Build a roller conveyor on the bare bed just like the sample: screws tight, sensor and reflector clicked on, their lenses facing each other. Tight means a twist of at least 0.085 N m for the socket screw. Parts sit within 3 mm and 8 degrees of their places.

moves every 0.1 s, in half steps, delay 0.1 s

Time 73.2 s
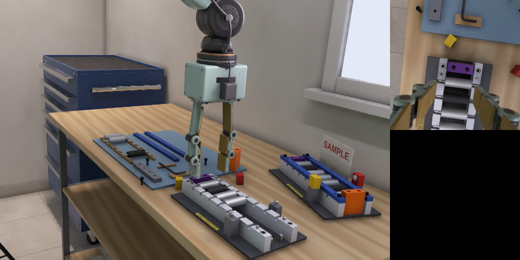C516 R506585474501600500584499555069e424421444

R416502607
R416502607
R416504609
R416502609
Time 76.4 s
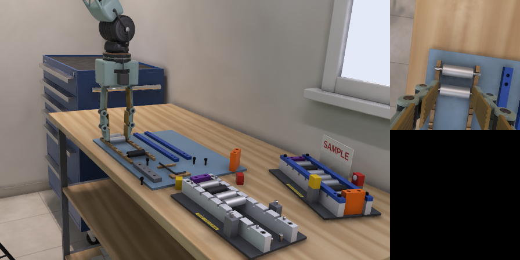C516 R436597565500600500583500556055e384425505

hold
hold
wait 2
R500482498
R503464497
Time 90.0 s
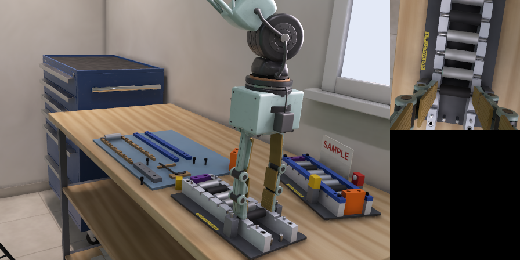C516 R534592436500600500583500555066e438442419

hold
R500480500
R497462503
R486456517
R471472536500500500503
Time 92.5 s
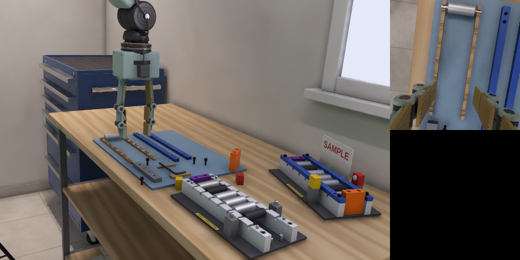C516 R453587543501600499583500556069e395415488

R418502608
R421504604
R433506591
R447510574
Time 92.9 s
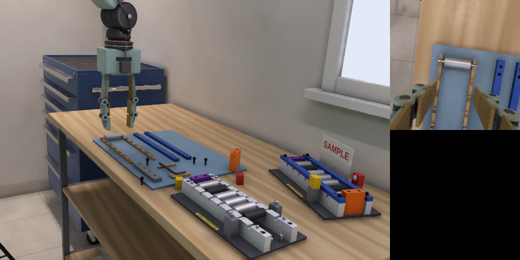C516 R435588568501600499583500556069e380419505

R466518545
R484522523
R497516505
hold
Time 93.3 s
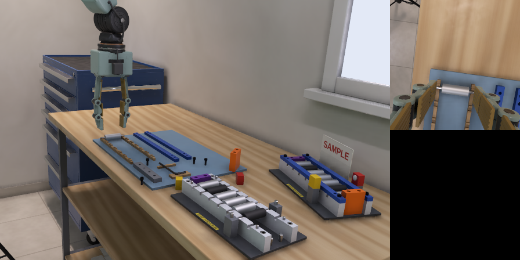C516 R430591574500600499583500556069e377423510

hold
hold
R500514500
R500526500
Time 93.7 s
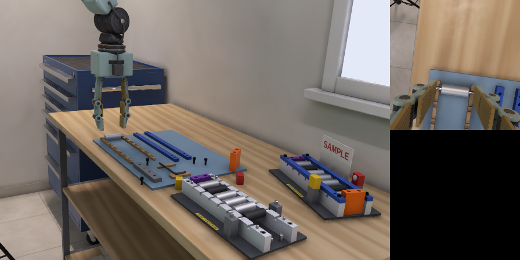C516 R430592574500600500583500556069e378424509

R502532500
R502524500
R502512500
hold
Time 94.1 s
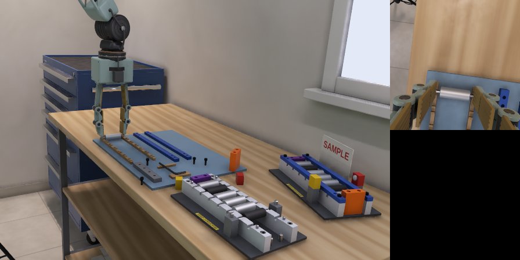C516 R430597574500600500583500556069e379428510

hold
R500498500500500500475
R500500500
hold
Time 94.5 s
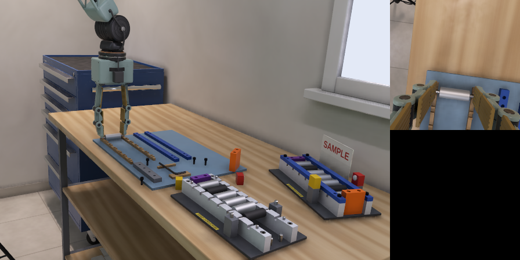C516 R430597574500600500583500556061e379427510

hold
hold
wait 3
R500482500
R503464497
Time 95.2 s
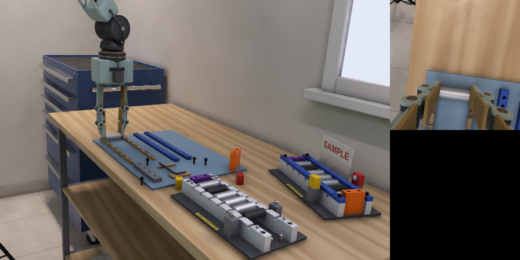C516 R430597574500600500583500556055e379427510

R513456482
R525466465
R546480437
R564486417
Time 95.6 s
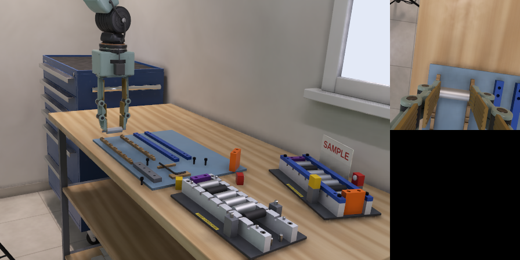C516 R434589569500600500583500556055e381420504

R574496401
R579496396
R579492394
R580494392
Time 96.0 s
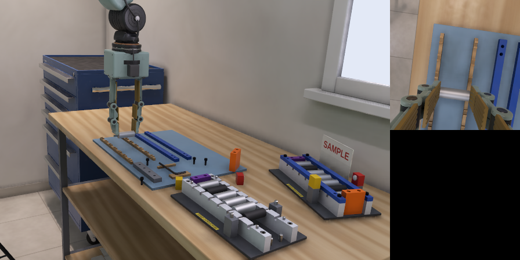C516 R447588551499600501583500556055e390417494

R579494394
R579494394
R579494394
R577496393
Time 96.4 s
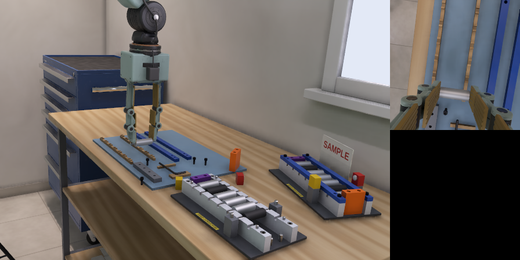C516 R466586526499600501583500556055e404415476

R577494393
R579494394
R581494394
R581494394
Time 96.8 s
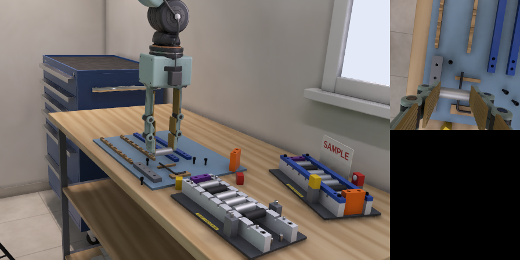C516 R481585506499600501583500556055e411415465

R579494394
R579494394
R579496394
R579494394
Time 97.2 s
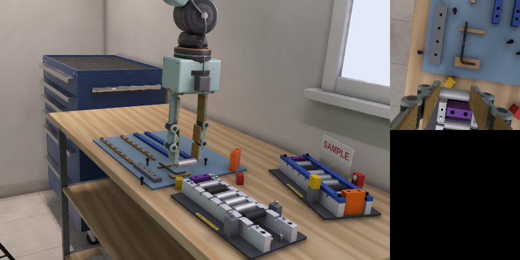C516 R500584481498600501583501556055e422419446

R579494394
R579494394
R579494394
R579494394
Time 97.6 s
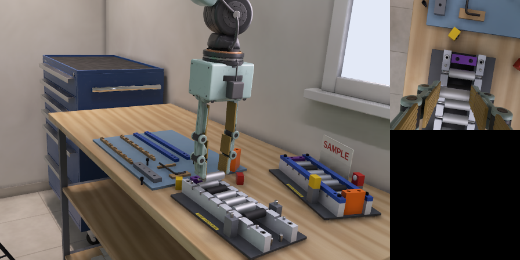C516 R517582458498600501583501556055e430426431

R579498396
R576498399
R564506417
R551516436499502496500
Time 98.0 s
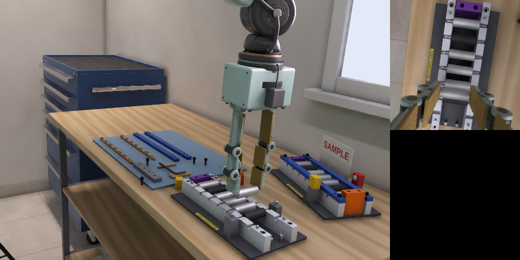C516 R533582436498600501583501556055e437436417

R527528463
R512528486
R502518499
hold
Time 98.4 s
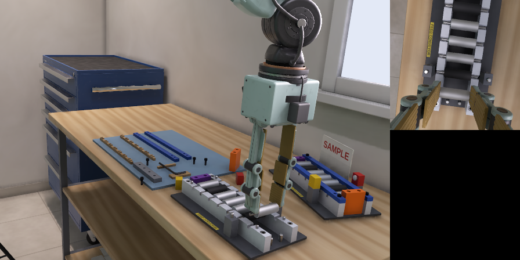C516 R538586429499600501583501555055e439441414

hold
hold
hold
R500508502
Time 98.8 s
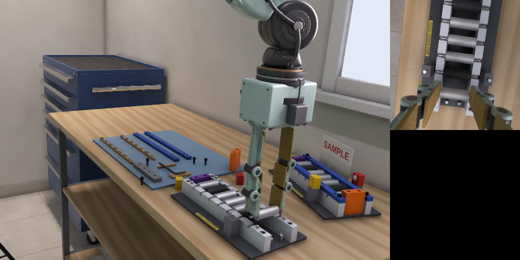C516 R538587430500600500583500555055e439441415

R500516502
R500520502
R500516500
R500514500
